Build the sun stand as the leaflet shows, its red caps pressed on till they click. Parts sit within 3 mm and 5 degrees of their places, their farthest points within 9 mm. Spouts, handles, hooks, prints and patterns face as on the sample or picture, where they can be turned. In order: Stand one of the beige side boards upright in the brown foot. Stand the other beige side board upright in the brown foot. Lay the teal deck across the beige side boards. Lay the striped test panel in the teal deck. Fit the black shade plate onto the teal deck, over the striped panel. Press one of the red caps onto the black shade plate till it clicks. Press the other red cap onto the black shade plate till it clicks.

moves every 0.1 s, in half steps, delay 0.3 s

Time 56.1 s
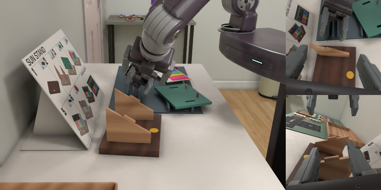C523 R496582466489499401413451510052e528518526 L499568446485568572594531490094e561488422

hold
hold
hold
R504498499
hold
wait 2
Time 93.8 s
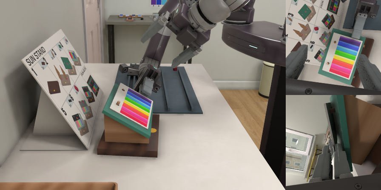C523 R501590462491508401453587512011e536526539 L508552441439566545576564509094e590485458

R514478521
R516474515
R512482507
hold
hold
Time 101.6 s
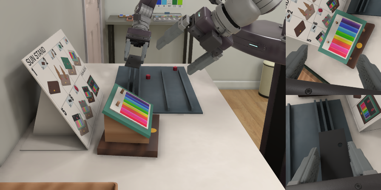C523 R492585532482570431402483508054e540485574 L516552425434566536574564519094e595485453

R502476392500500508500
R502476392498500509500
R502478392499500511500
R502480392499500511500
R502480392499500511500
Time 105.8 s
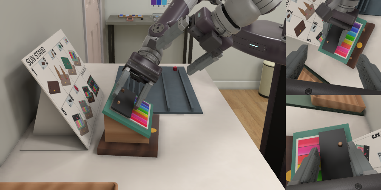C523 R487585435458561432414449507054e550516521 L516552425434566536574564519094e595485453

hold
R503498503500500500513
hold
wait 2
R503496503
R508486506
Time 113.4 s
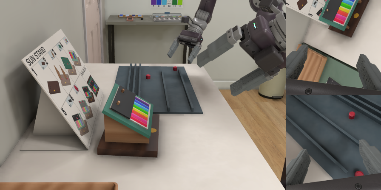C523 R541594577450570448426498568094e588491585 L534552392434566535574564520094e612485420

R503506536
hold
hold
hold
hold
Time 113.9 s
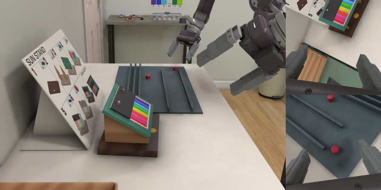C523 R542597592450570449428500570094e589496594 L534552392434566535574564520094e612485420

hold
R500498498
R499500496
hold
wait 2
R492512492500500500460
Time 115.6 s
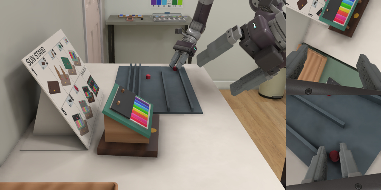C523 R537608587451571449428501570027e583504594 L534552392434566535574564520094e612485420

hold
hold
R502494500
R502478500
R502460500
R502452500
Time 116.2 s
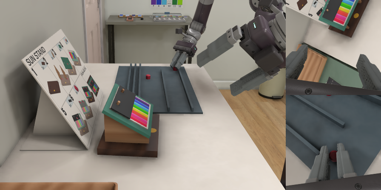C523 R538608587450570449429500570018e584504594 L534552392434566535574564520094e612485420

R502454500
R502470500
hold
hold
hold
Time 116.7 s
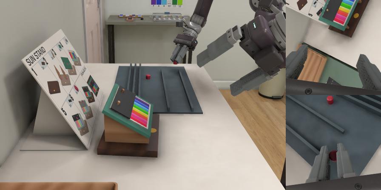C523 R538599587450571450429500570018e586496592 L534552392434566535574564520094e612485420

R492494477500496502500
R484488450503492505500
R473484422504488509500
R466480403505486511500
R464478393503484512500
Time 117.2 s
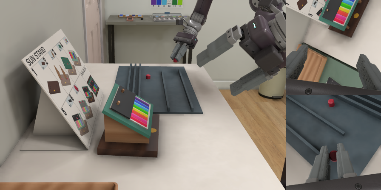C523 R536598584451570449427499569018e584495589 L534552392434566535574564520094e612485420

R464478393503484512500
R464478393503484512500
R464476393503484514500
R464476393503484514500
R466476393503484514500
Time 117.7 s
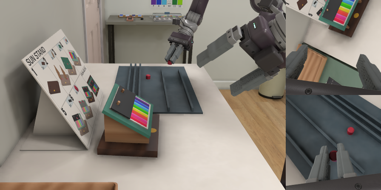C523 R527593559451569446420489558018e580491573 L534552392434566535574564520094e612485420

R464476394503484512500
R463478392503484512500
R462476394505484513500
R464476393505484513500
R464476393503484512500e496510450 Le500498500
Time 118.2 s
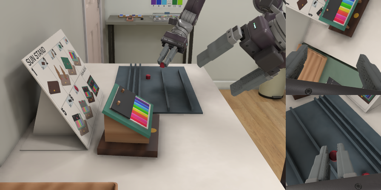C523 R517588532453566442414479546018e577489557 L534552392434566535574564520094e612485420

R464476394503484512500e495514452
R464476395503484514500
R462476396503484514500
R462476394503484512500
R464476395505484511500
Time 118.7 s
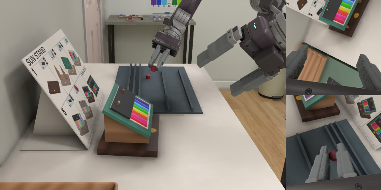C523 R508583504455564438411468532018e576491544 L534552392434566535574564520094e612485420

R464476395505484511500
R464476395503484514500
R465478397503486514500
R464480402503486512500
R468496427502488510500
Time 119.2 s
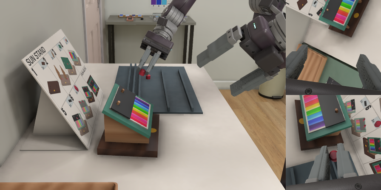C523 R498578476458563435411458517018e569494531 L534552392433566535574564520094e612485420

R471510458
R482510484
R493502498500500502500
hold
hold
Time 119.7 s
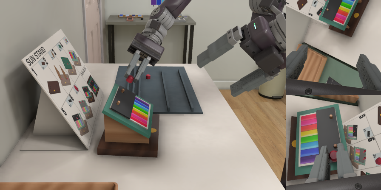C523 R489577457460562432413451507018e562500522 L534552392434566535574564520094e612485420

hold
hold
R501500504
R501498506
hold
hold
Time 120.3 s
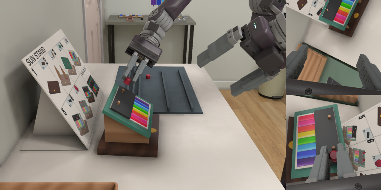C523 R489578457459562433413450507018e562500522 L534552392434566535574564520094e612485420

hold
R501500487
R498502476
R497504472499500502500
R497506478
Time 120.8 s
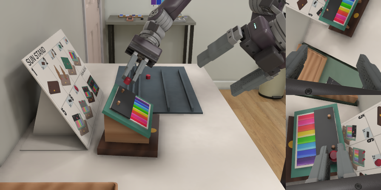C523 R489578456459562433413451507018e562501521 L534552392434566535574564520094e612485420

R499502488
hold
R500496502
hold
hold
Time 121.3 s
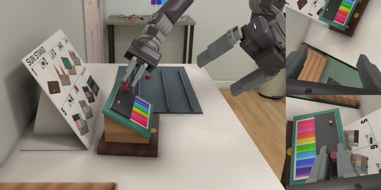C523 R488579451459561432414450507018e562503518 L534552392434566535574564520094e612485420

R500498502
R499500502
R499502502
R499504502
R499504502
R499504502
R499504502
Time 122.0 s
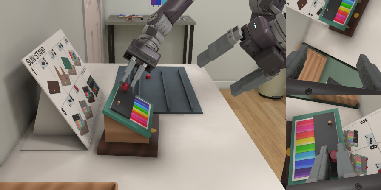C523 R487580451459561432414450507018e561504518 L534552392434566535574564520094e612485420

R499504502
R499504502
R499504502
R499504504
R501506504
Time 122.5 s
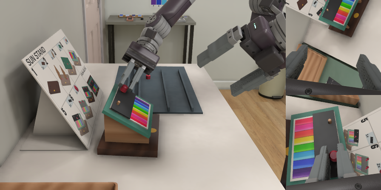C523 R487582451459561432414450507018e560506518 L534552392434566535574564520094e612485420

R501508504
R501512504
R499516502
R499518502
R499520504
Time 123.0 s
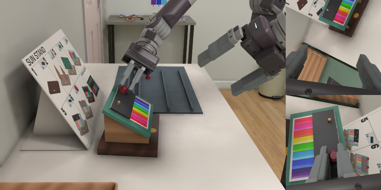C523 R486582451458560432414449508018e560507518 L534552392433566535574564520094e612485420

hold
hold
R501522504
R499526504
R499528504
R499532504
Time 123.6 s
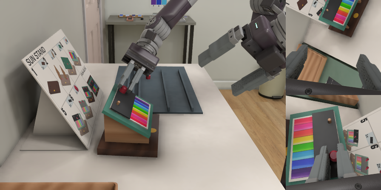C523 R486582451458559431415449508018e560508518 L534552392433566535574564520094e612485420

R499534504
hold
hold
R499536504
R499540504
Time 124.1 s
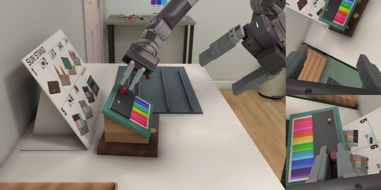C523 R486582451458558431415448508018e560509518 L535551392433566535574564520094e612485420

R499544504
R499548504
R499550504
R499554504
hold
hold
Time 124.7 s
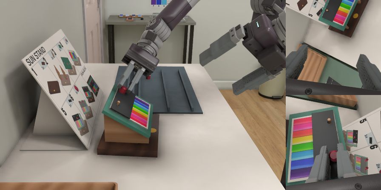C523 R486582451457557430416447508018e560510518 L535551392433566535574565520094e612485420

R501542504e497512495 Le500498500
R501530504e499502494
R501516504e499494494
R501506504505500495520
R501504504
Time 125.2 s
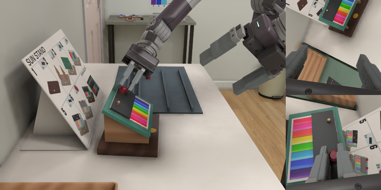C523 R486582451457558431415447509018e560510519 L535551392433566535574564520094e612485420

hold
hold
R505496503
R509486504
R516476506
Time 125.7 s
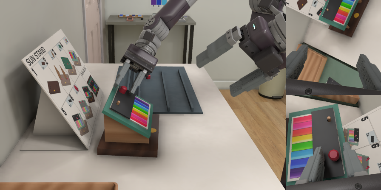C523 R486583451459561432414450507038e560508518 L533552392434566535574564520094e612484420

R524462513
R527454516
R527454516
R522464513
R513480509
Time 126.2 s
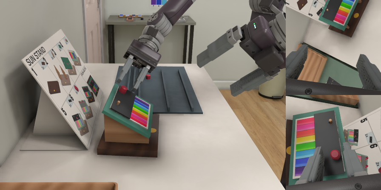C523 R489577453459561432414449507038e564501520 L534552392434566535574564520094e612484420

hold
hold
hold
R506502523499504496540
R509508547498508492540
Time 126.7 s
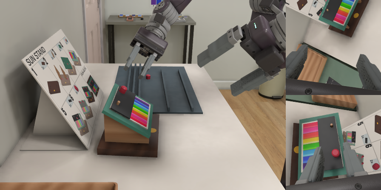C523 R493571455459561432414450507038e567497522 L534552392434566535574564520094e612484420

R512516575496514491538
R514520593495516489500
R516524601495518487500
R515524603494520485500
R515524603494520485500
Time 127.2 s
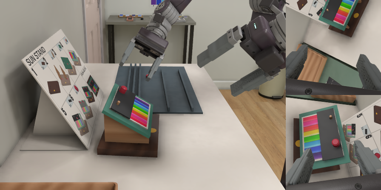C523 R494574466457562434412454515094e569495529 L534552392434566535574564520094e612484420

R517524605495518487500
R517526605495518487500
R517524605494518485500
R517524605494518485500
R517524605495520487500
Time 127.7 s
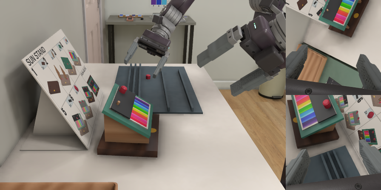C523 R498580492454563438411466532094e572493540 L534552392434566535574564520094e612484420

R515526605495520487500
R517524605495518487500
R517526605494518485500
R517524605494520485500
R517526605495520487500
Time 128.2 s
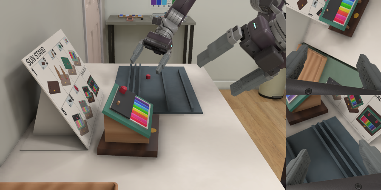C523 R502586519452566442415480548094e573493553 L534552392434566535574564520094e612484420

R517526605497520486500
R517524605497518486500
R516522601495518487500
R513518581495516489500
R510514559498512492500
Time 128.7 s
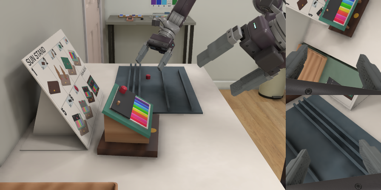C523 R507593546451569447422493563094e572495566 L534552392434566535574564520094e612485420

R506508532501506496500
R503502512
hold
hold
hold
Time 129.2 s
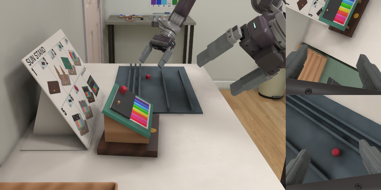C523 R509597561451571450429500570094e571497573 L534552392434566535574564520094e612485420

hold
R502498500
hold
R501498498
hold
R502498500
hold
R497508497500500500460
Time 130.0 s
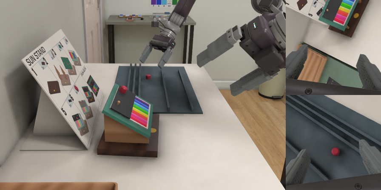C523 R509597561451571450429500570094e571497573 L534552392434566535574564520094e612485420

R489526488498500500460
R486538485498500500460
R487542487500500500473
R492538492
R497532497
R502520500
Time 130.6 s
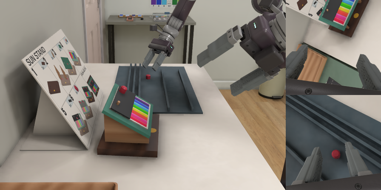C523 R507603559451571449429501570031e568503573 L534552392434566535574564520094e612485420

hold
hold
hold
R502498500500500500472
hold
